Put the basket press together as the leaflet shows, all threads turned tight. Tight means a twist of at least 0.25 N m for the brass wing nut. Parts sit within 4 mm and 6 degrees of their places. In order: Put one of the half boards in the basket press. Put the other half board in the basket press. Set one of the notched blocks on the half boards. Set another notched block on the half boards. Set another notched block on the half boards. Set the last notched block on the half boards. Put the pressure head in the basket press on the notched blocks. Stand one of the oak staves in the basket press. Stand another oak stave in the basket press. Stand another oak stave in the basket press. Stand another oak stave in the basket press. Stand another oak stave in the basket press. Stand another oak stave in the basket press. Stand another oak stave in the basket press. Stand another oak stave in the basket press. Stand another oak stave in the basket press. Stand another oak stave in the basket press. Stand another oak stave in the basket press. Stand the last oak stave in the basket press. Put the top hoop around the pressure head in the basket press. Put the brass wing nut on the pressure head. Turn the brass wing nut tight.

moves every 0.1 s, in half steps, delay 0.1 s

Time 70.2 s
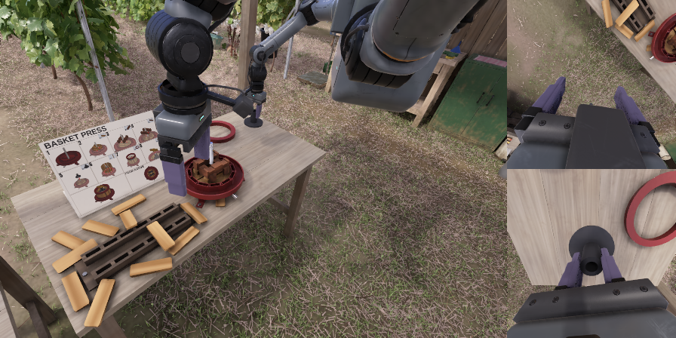C539 R513657548500600500416500554036e566539568 L480578339500600500523500597094e536480299

R448436411500506500500
R446444408500506500500
R443456405498506501500
R441464401498506501500
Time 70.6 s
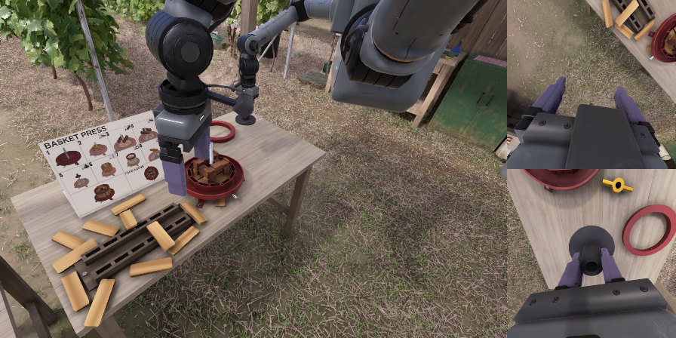C539 R502644528500600501418500558036e554537564 L480578339500600500523500597094e536480299

R440472399500506500500e412498450
R439476396500506500500e411496442
R439478396500508500500e413504432
R441478395501508502500e420504427
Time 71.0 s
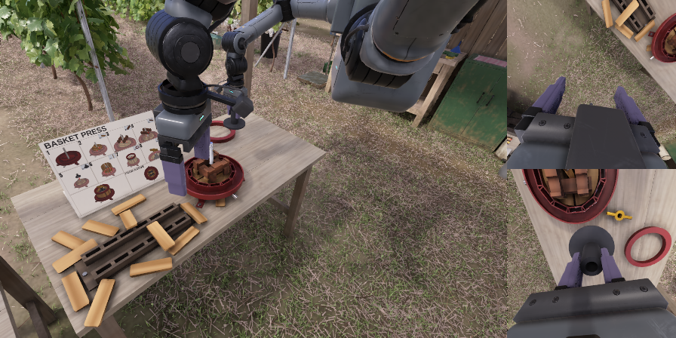C539 R489638506500600500421500562036e535537553 L480578339500600500523500597094e536480299

R441480397499506503500e427504424
R442478398498506501500e431502418
R443480400500506500500e432486409
R447486410500506500500e441478412
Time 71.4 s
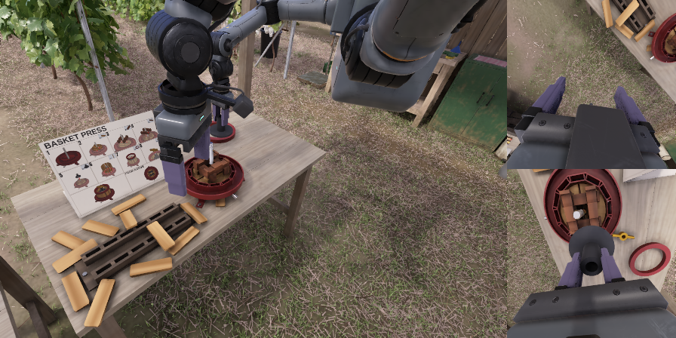C539 R477634482500600500425500566036e518538536 L480578339500600500523500597094e536480299

R466504445e467496442
R488522481e487510473
R500520500e496512491
Re500502500
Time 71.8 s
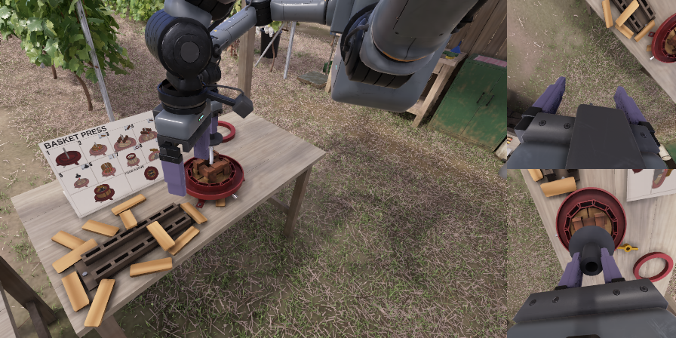C539 R470636469500600500427500568036e510537522 L480578339500600500523500597094e536481299

hold
hold
R501502502
R500510500
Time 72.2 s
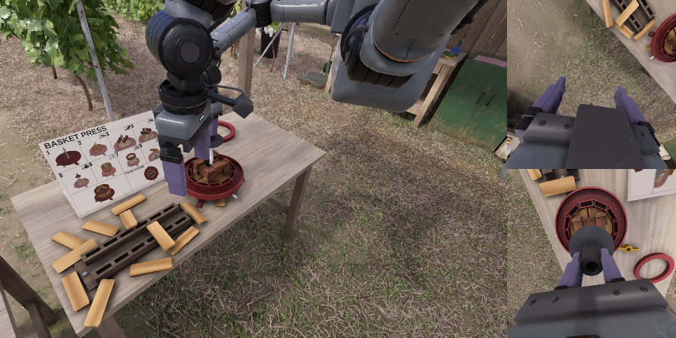C539 R470637469500600500427500568036e510538522 L480578339500600500523500597094e536481299

R502516499
R500518500
R500530500
R498544501
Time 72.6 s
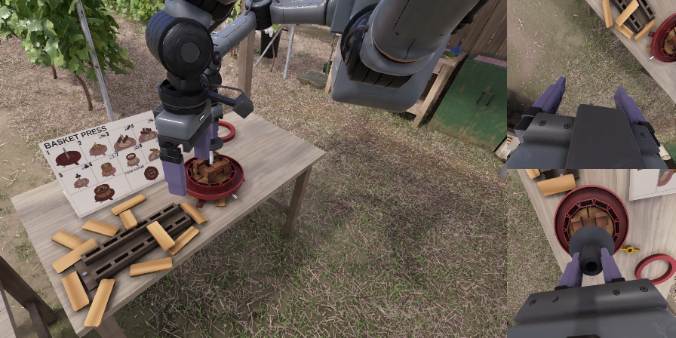C539 R470641469500600500427500568036e510540521 L480578339500600500523500597094e536481299

R498554501
R500556500
R501552502
R498542501
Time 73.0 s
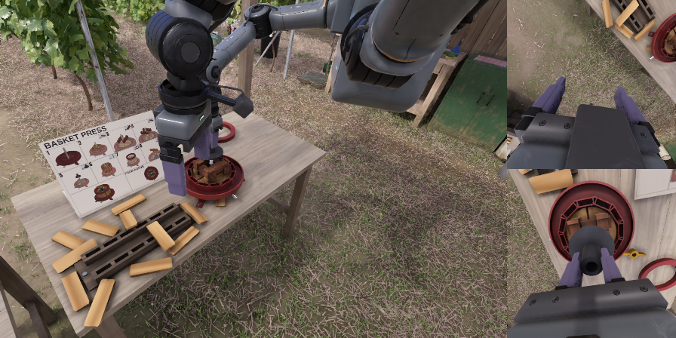C539 R470653469501600500427500568036e510547518 L480578339500600500523500597094e536481299

R498530501
R498518501
R498506501
hold
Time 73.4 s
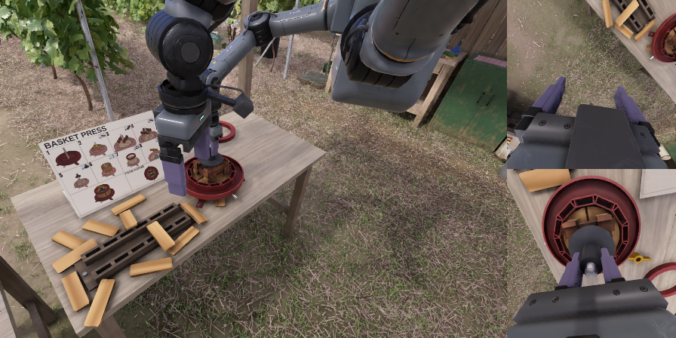C539 R470662469500600500427500568036e511552515 L480578339500600500523500597094e536481299

hold
R500500500500500500516
hold
hold
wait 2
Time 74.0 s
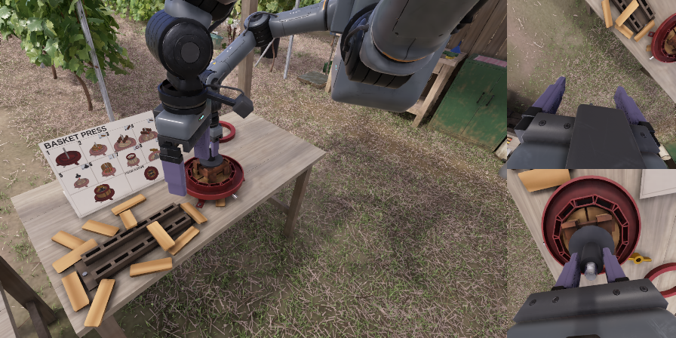C539 R470662469500600500427500568050e511552515 L480578339500600500523500597094e536481299

hold
R500482500
R500446500
R498420501
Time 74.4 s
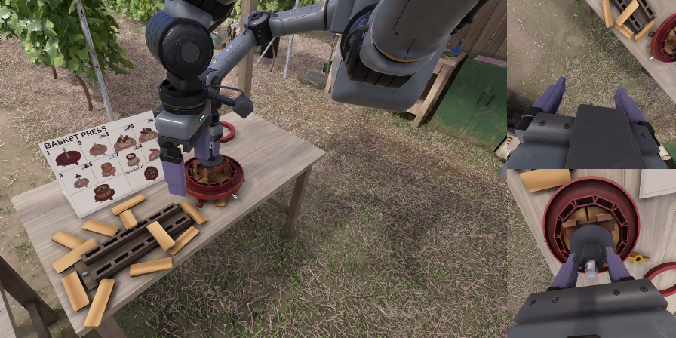C539 R470659469500600500427500568052e511551516 L480578339500600500523500597094e536481299

R501416502
R502436499
R500470500
hold
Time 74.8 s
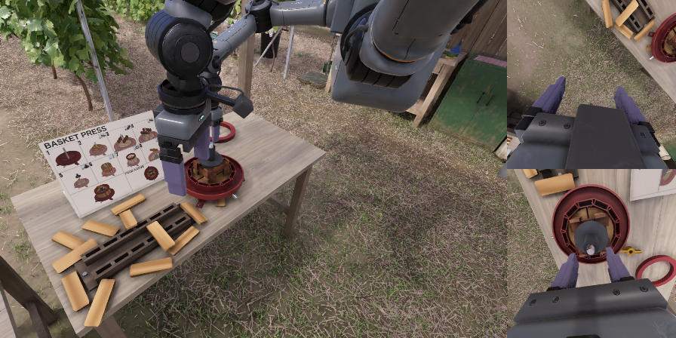C539 R470643469500600500427500568052e510542521 L479578339500600500523500597094e536481299

hold
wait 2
B501502497
B506509487
B513520474
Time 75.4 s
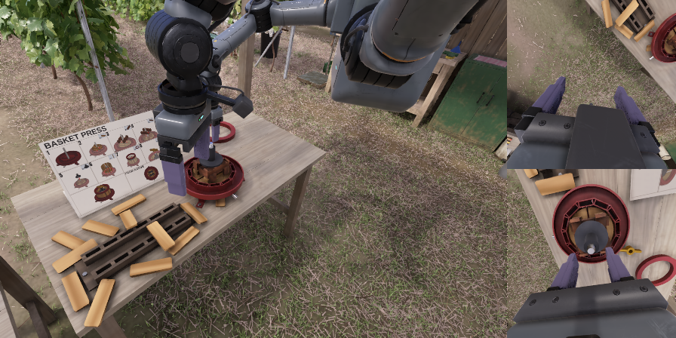C539 R470643469500600500427500568052e510542521 L479578339500600500523500597094e535481299

B520530461
B525538450
B530545441
B534549435
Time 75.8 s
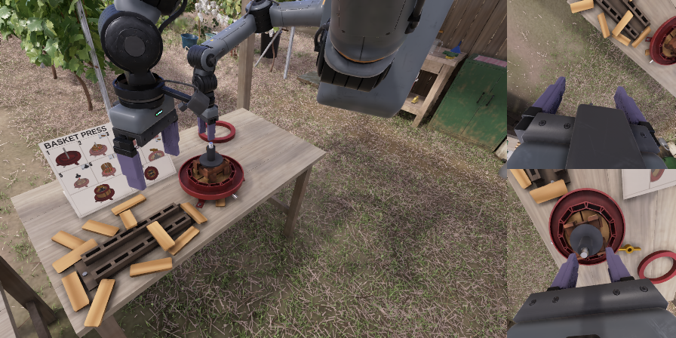C539 R465643472500600500435500576052e511542519 L460578341500600500534500594094e511481295

B536551431
B536551431
R501500502 B535550434
B532545439
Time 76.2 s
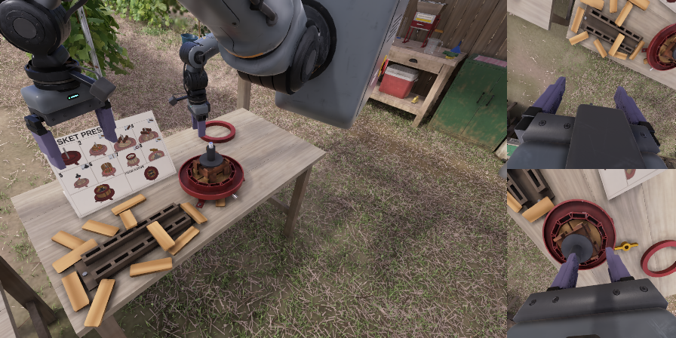C539 R456643478500600500452500588052e511542514 L424578351500600500552500585094e465481295

B527539447
B521532457
B515524469
B509513482
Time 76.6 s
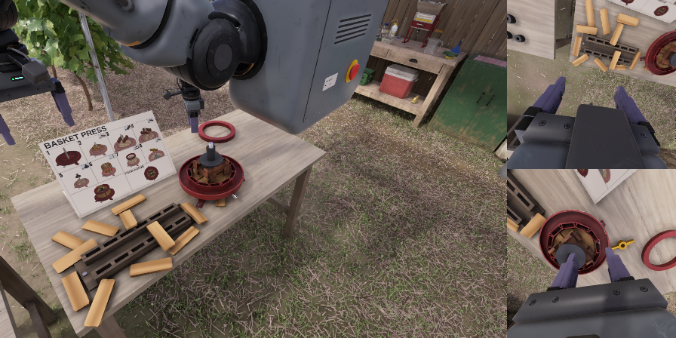C539 R450643484500600500467500594052e510542510 L397578364500600500566500575094e429480302

hold
hold
hold
hold
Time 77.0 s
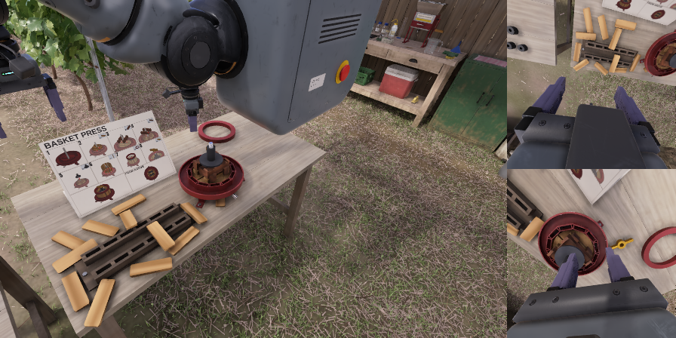C539 R450643485500600500470500595052e510542510 L393578367500600500568500573094e422481305

hold
hold
R540500472500528500460
R580500447500556500460
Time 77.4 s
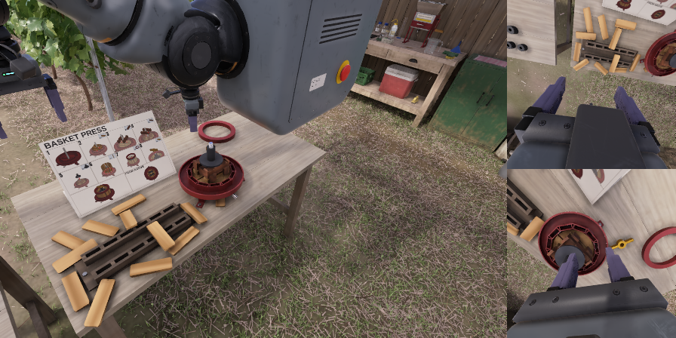C539 R450643485500600500470500595052e510542510 L393578367500600500568500573094e422481305

R597504437500566500460
R587504439500566500500e537514517
R578516437500562500460e518508507
R566530435500558500467e507526497
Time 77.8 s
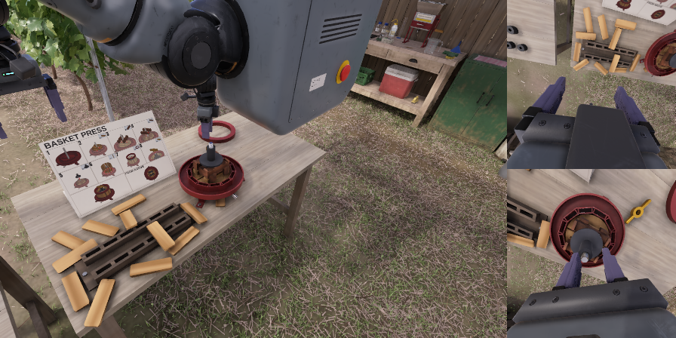C539 R468644473500600500516500599033e520546515 L393578367500600500568500573094e422481304

R554548432499554498500
R539562432499550498500
R525574431500546500500
R520582429500544500500
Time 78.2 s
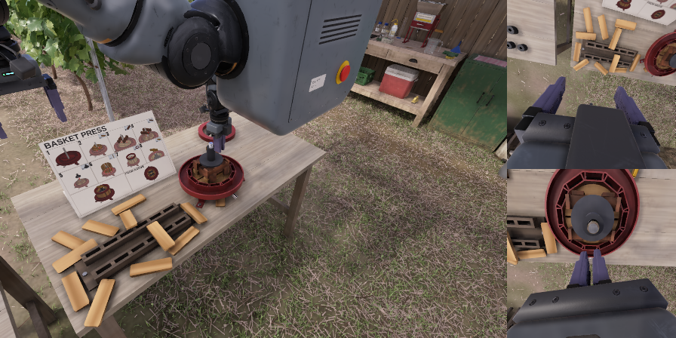C539 R480653458500600500554500584005e521556512 L393578367500600500568500573094e422481305

R518584429500544500500
R516584430500544500500
R517582432500542500500e509578444
R517580437501536502500e514570446
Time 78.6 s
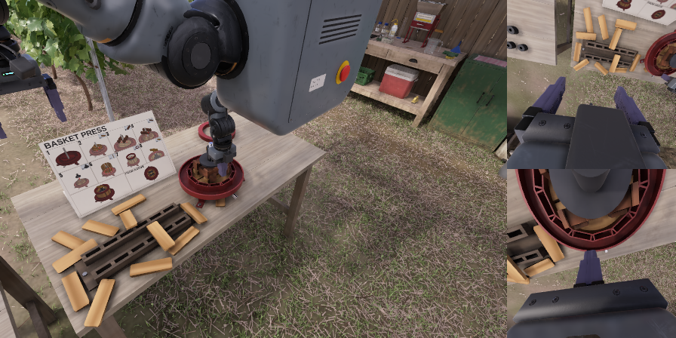C539 R485672443501600500579499561000e518572501 L393578367500600500568500573094e422481305

R511574459501524502500
R504562483500512500500
R500534496
hold
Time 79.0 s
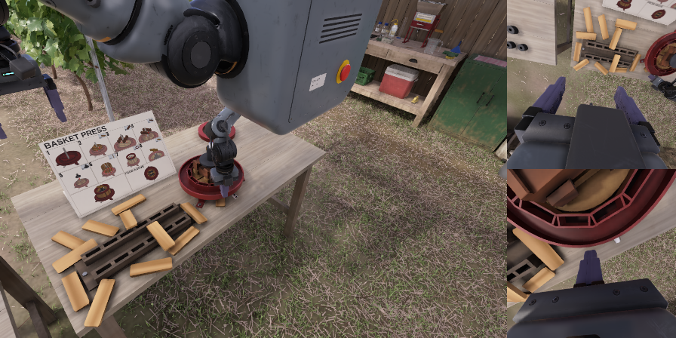C539 R487688433501600500590499544000e521584491 L393578367500600500568500573094e422480305

R500500500
hold
R501504502
R501526502499500503500
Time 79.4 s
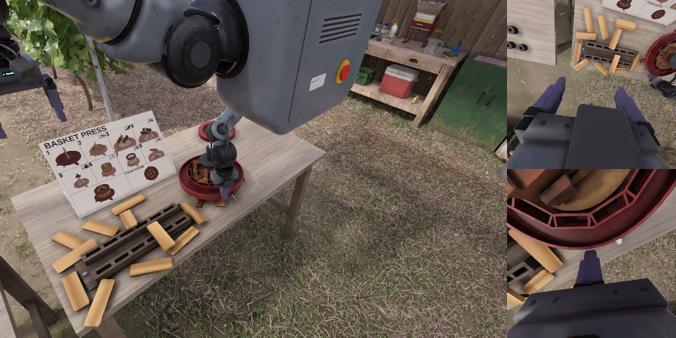C539 R487690433500600500590500544000e521585491 L393578367500600500568500573094e422480305

R502548499
R504554498
R499548498
R500536500
